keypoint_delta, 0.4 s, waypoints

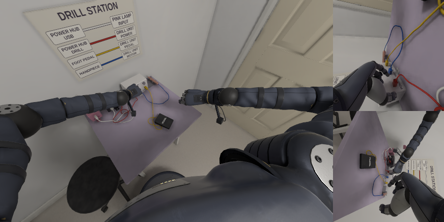R 111 463 404, -15 70 70, -98 -4 -17, 36, tips 15 11 125, 15 82 125, 6 43 74, -10 40 66, -21 39 60. L -222 545 520, -45 71 54, -77 0 -64, 31, tips 15 -15 124, 15 -79 126, 7 -43 67, -10 -41 60, -22 -40 54. Camera 614, 0 82 58, 100 0 0

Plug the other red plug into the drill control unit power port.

R499500500496499498505500500t500500500i500499500m500500499r500500499l500500500 L467472418495501497504501504t500503500i500498500m500499507r501502504l502501505
